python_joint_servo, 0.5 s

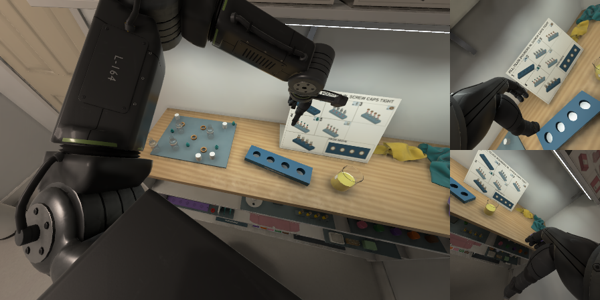R joints -64 59 93 126 90 -81 6, 308 -478 1173, 0 0 -100, 100 0 0, 81, tips 13 -10 103, 18 89 104, 3 90 105, -11 90 102, -24 88 86. L joints 127 21 -124 101 82 -56 83, 560 47 1162, 0 0 -100, -100 0 0, 49, tips 13 -9 104, 20 -70 105, 5 -70 105, -8 -33 55, -18 -33 50. Torso joints 809. Base. Head 32 52. Camera 116 39 1473, 52 33 -78, 53 -85 0
right.servo_j([-1.119, 1.036, 1.615, 2.203, 1.579, -1.413, 0.100])
right.gripper.move(0.081)
right.move_thumb(0.013, -0.010, 0.103)
right.move_index(0.018, 0.089, 0.104)
right.move_middle(0.003, 0.090, 0.105)
right.move_ring(-0.011, 0.090, 0.102)
right.move_little(-0.024, 0.088, 0.086)
left.servo_j([2.222, 0.360, -2.172, 1.769, 1.439, -0.981, 1.450])
left.gripper.move(0.049)
left.move_thumb(0.013, -0.009, 0.104)
left.move_index(0.020, -0.070, 0.105)
left.move_middle(0.005, -0.070, 0.105)
left.move_ring(-0.008, -0.033, 0.055)
left.move_little(-0.018, -0.033, 0.050)
torso.move(0.809)
base.move(0.000, 0.000, 0.000)
head.move(0.563, 0.902)

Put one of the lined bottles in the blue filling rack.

right.servo_j([-1.120, 1.037, 1.615, 2.204, 1.578, -1.413, 0.100])
left.servo_j([2.224, 0.393, -2.182, 1.789, 1.429, -0.978, 1.438])
left.gripper.move(0.050)
left.move_thumb(0.013, -0.008, 0.105)
left.move_ring(-0.009, -0.033, 0.054)
left.move_little(-0.018, -0.034, 0.050)
